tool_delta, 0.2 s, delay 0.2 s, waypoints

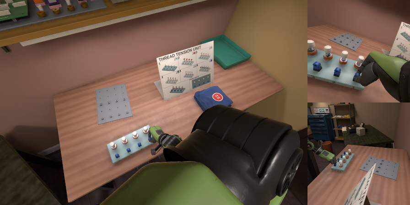R -18 782 259, -28 96 -3, -31 -6 95, 0, tips 15 38 124, 16 56 126, 7 45 64, -11 43 57. Base. Head -40 57. Camera 836, 0 84 54, 100 0 0

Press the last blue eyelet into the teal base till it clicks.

R500500497500500500506t500493500i499507499m500500500r500499501 E500500
